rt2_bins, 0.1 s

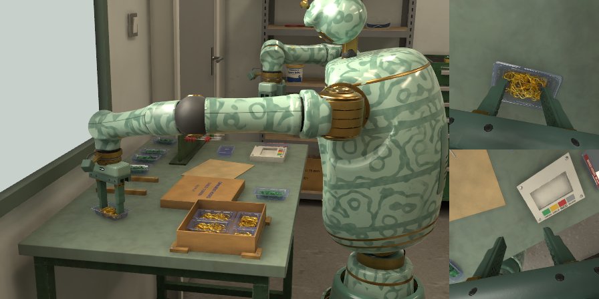R 401 -351 962, 0 0 -100, -17 -99 0, 60. L 668 249 827, -1 -1 -100, 94 -34 0, 54. Base. Camera -76 1527 1367, 31 -91 -26, -95 -32 0

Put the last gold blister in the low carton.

0 128 128 128 128 128 128 116 128 128 128 128 128 128 102 128 128 128
